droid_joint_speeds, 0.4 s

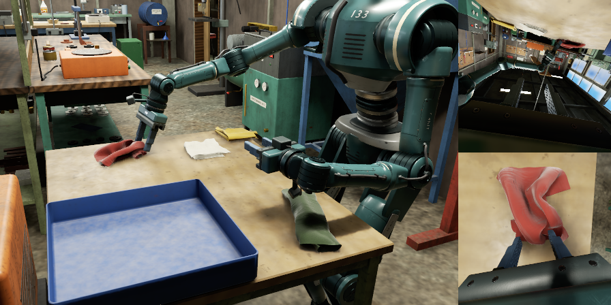R joints 52 39 -57 64 54 -63 4, 619 -338 29, 36 0 -93, 26 -96 10, 54. L joints 3 8 4 99 97 -84 102, 413 84 149, 14 -99 0, 99 14 -1, 44. Torso joints 436. Base. Camera 873 958 518, -37 -85 -37, -92 40 2

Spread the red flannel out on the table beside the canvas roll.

[-0.01, -0.02, 0.00, -0.03, -0.01, 0.03, -0.02, 0.51, 0.00, 0.00, 0.00, 0.00, 0.00, 0.00, 0.00, 0.60, 0.000, 0.000, 0.000, 0.000]
